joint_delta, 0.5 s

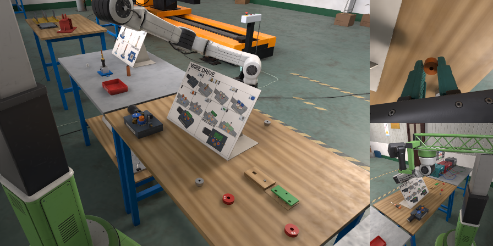R joints 6 62 91 61 -66 -77 1, 729 -382 59, 0 1 -100, 95 32 0, 23. Torso joints 596. Base. Camera -370 -784 695, 70 48 -52, 57 -82 0

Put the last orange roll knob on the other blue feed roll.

R409537481607489428286477 B500500500
